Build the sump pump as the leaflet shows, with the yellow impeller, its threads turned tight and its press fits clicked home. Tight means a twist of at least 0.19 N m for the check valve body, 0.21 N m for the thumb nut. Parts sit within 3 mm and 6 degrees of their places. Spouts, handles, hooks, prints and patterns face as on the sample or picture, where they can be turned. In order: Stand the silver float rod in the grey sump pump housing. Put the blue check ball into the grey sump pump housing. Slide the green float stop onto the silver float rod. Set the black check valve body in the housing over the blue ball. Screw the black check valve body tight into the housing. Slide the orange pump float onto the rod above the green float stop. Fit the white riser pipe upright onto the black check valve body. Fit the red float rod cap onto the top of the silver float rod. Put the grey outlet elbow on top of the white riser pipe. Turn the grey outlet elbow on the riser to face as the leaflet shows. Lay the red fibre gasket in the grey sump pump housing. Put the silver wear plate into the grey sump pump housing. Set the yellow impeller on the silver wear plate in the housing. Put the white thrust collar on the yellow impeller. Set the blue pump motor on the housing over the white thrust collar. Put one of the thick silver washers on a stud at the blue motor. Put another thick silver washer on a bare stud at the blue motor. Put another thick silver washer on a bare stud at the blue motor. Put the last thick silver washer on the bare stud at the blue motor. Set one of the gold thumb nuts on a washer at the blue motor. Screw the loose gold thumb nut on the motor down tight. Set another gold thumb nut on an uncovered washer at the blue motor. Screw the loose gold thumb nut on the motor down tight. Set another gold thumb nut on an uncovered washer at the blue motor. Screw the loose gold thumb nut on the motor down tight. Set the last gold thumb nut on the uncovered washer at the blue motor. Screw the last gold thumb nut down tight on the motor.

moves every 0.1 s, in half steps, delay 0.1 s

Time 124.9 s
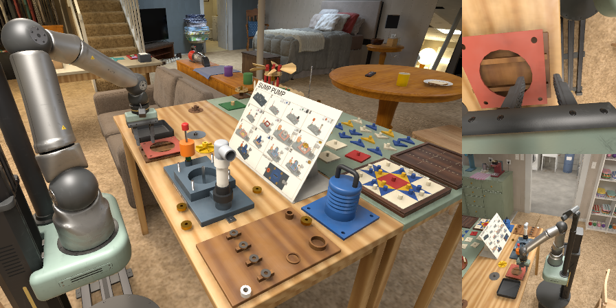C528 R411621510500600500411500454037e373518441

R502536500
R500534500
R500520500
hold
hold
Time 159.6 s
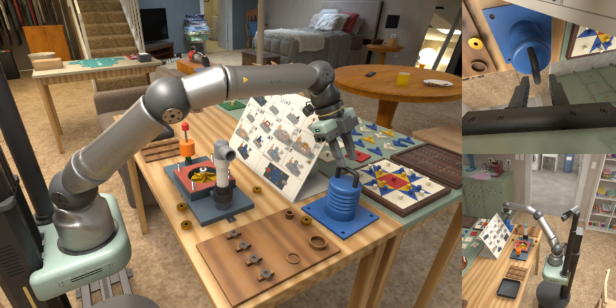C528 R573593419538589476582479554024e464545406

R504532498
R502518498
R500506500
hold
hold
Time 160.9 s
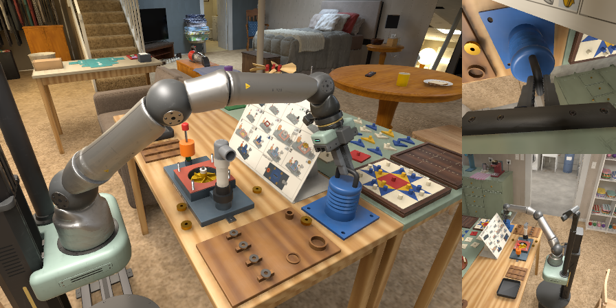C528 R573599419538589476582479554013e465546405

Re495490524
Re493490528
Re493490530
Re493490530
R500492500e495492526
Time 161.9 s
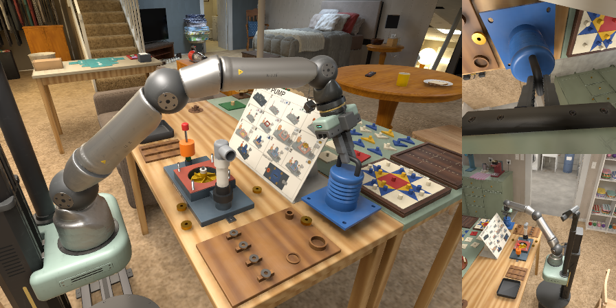C528 R571586416537590477582480554013e462542414

R453394471
R447404470
R439408472500502498500
R429414476
R423422482498502498500
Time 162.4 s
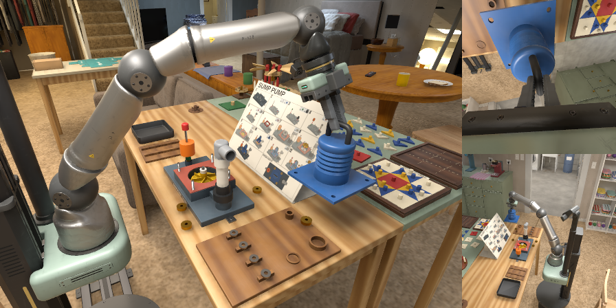C528 R557561408537590477583480552013e450532411

R416426486
R412430491
R408436497
R406442503498502498500
R402446511
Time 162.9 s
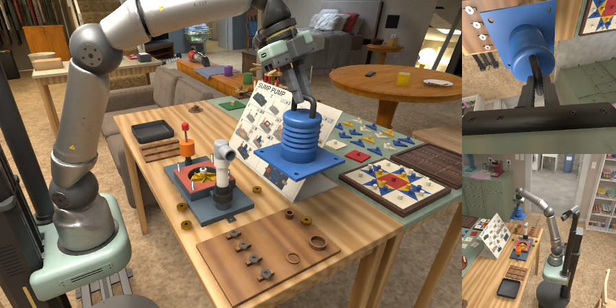C528 R534545406537590476583480552013e429519410

R401454519500502498500
R401460527500502498500
R403466533498502498500
R403472543498502498500
R406478551
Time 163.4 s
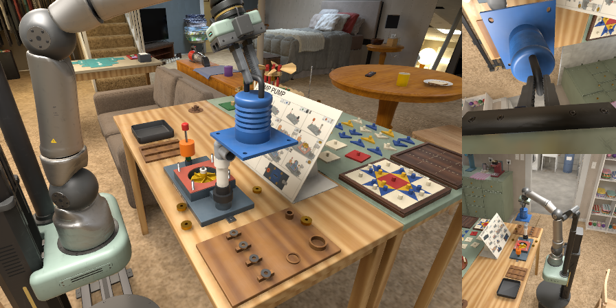C528 R507536412536590475584480550013e403513414

R410486557
R416492564498502498500e425502522
R422498574
R430506578
R440514582
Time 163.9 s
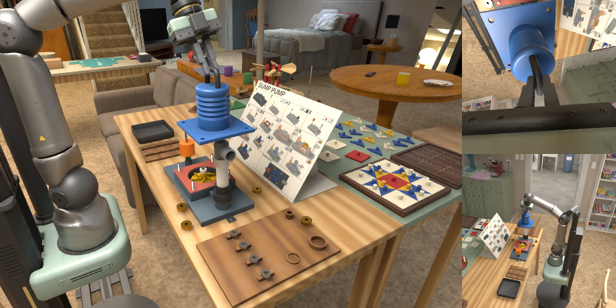C528 R484536430536590474585480549013e383512420

R449522585500502498500
R465536585
R480550573
R491572542498500500500
R496588514
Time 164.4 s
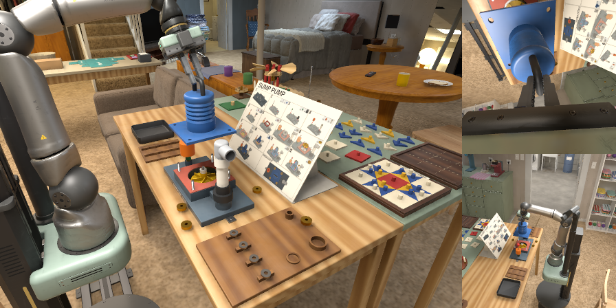C528 R475549451537589475585479548013e376513421

R498594500
R498588500
R498568498
R498544498
R498516500
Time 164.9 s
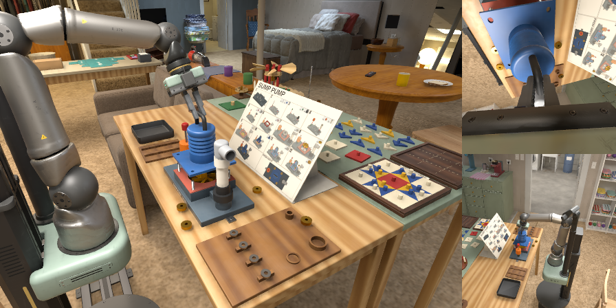C528 R475573452537589474585479548013e375514421

hold
R498490500
hold
R498494500
R496500500
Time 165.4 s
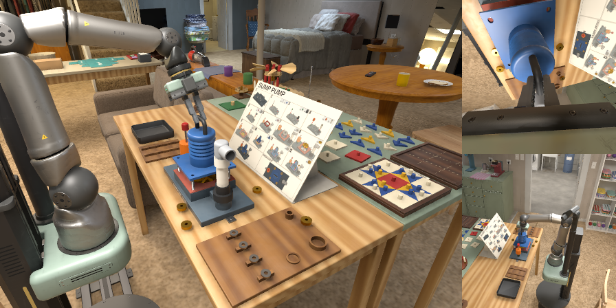C528 R475575452536590474585479548013e376513421

R496506500
R498508500
R498506502
hold
R498494500
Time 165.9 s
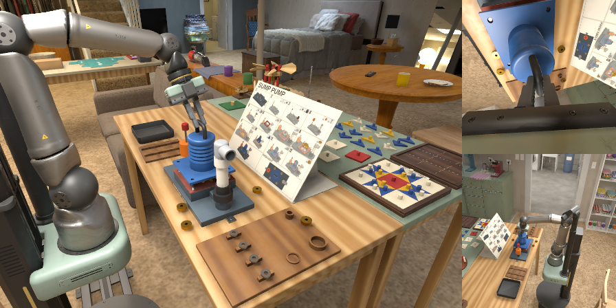C528 R474579452536590474585479548013e376513421

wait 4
R498490500
hold
hold
R498504500
R498520500
R498522500
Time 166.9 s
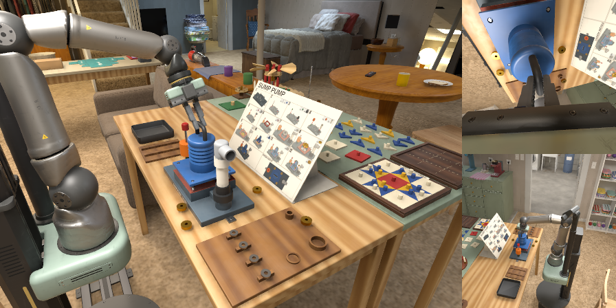C528 R474581452536589474585479548013e376513421

R498512500
R498502500
hold
hold
hold
R498498500500502500510
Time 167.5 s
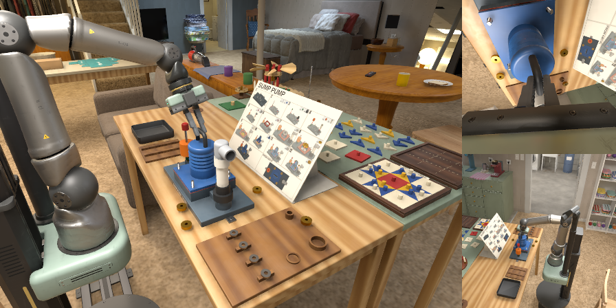C528 R474585452536590474585479548013e377513421

R498498500500502500508
hold
hold
R500502498
hold
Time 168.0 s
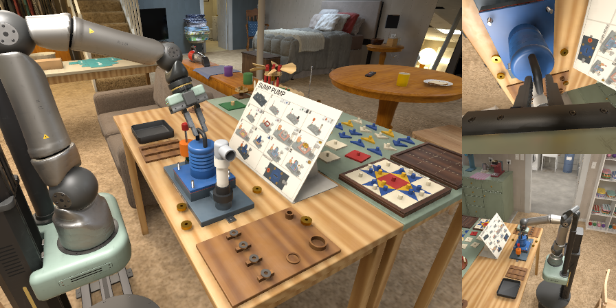C528 R474585452536590474586479547021e377513421

hold
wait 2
R490476498502502502513
R480454487504506502500
R473452455508514502500
R476468421512522504500e455510481
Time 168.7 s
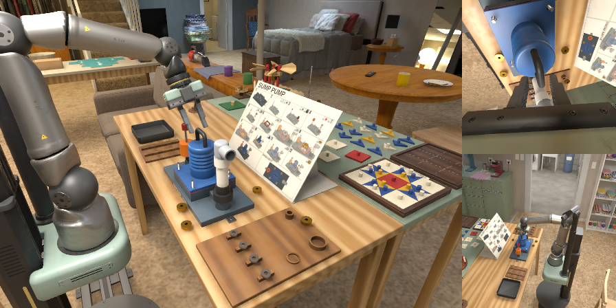C528 R472580450535590474587479545034e374514421

R489490400514528504500e475506471
R505512396516532506500
R521526401516534508500
R531536403516536508500
R539544407514538508500
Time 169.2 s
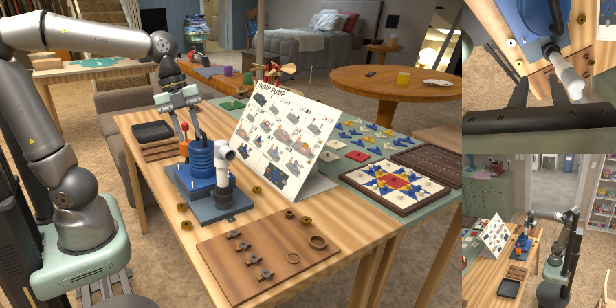C528 R471579425524595480596480518034e369515417

R543548415512538508500
R548556423512538508500
R550562431512538510500
R554568440510538510500
R558574450508536508500
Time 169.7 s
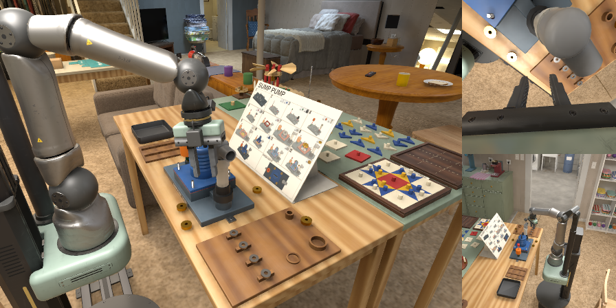C528 R483594402508599487597489480034e391512415

R555580462506532508500
R549584473506528508500
R536576485504522506500
R522560495502514504500
R508534500500506502500
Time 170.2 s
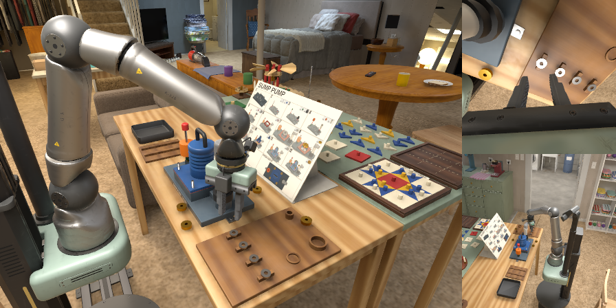C528 R497615393496600492588499452034e419516408

R502510500
hold
hold
R500516502
R500532502
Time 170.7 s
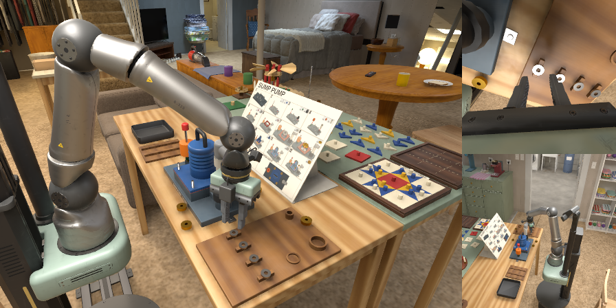C528 R498620392495600492586500450034e422517408

R500538500
R500532498
R500518500
R500506500
hold
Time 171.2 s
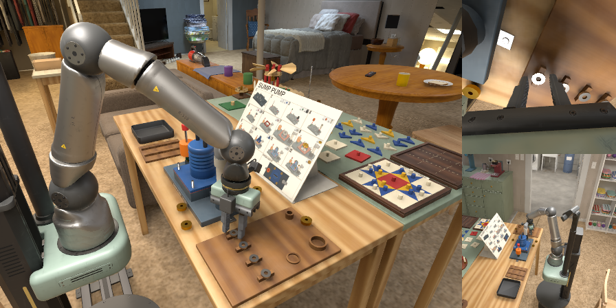C528 R498628393495600492587500450034e426519407

hold
R500500500500502500483
hold
hold
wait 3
R516484506500498500500
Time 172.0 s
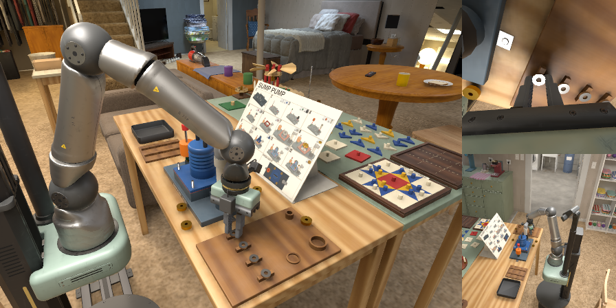C528 R498628393495600492586500449020e426519407

R538468517
R561468536500496500500
R581472550
R586476565500496500500e556526508
R580476572500494500500
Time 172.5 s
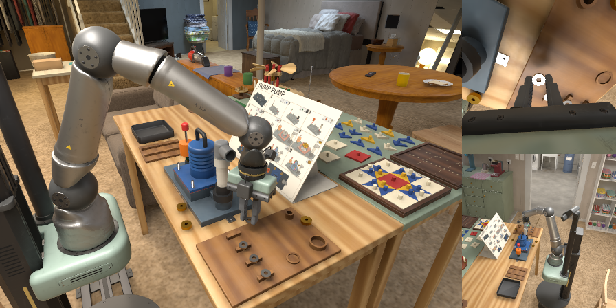C528 R510621400495600492587500451020e433521409

R572478576500492498500
R566478584500492498500
R553478592500494500500
R541478599500494500500
R525476603500492498500
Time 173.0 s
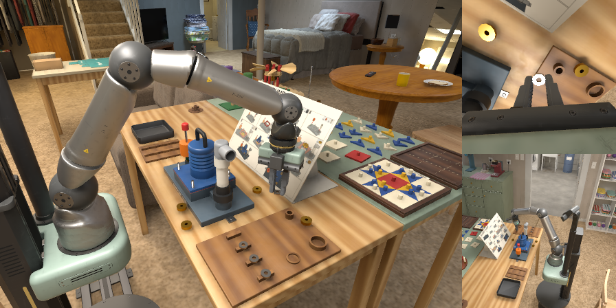C528 R529615422496600492590500457020e447529415

R507478604500492498500
R483480604502492500500e497500530
R463482599502492500500e483492526
R441484588500492500500e467480525
R426488580500492500500e455472521
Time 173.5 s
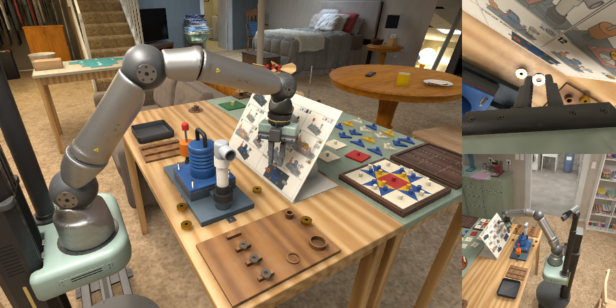C528 R529609450497600492593500463020e448531424

R416490566500494500500
R406492553500494502500
R401496543500494502500
R397498533500494500500
R395502523500494500500
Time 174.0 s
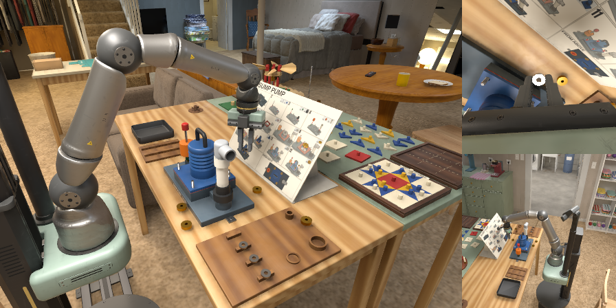C528 R508607466497600491595500469020e432522428

R396506515
R416510506500496502500
R442512500
R470510499
hold
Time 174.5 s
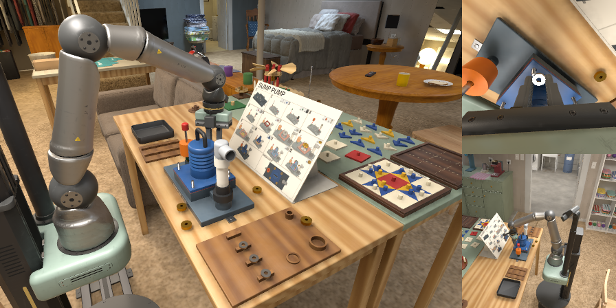C528 R481609471498600491596500473020e416516425

hold
hold
hold
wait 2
R502500502
hold
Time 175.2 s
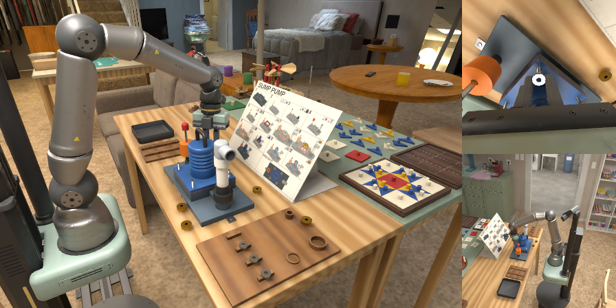C528 R479609471497600491596500473020e415515425

hold
hold
R500510500
R498520500
R498526502502500498500
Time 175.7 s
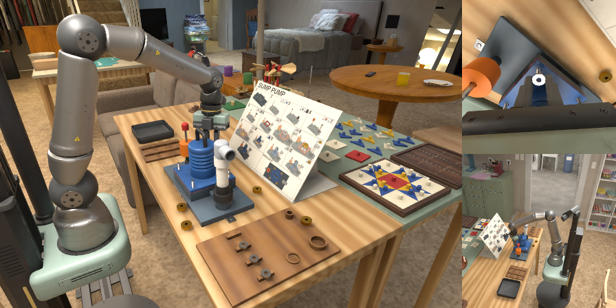C528 R480611471497600491596500473020e416516425

R500528500
R500526500500500500500
R500524500
hold
R500504500
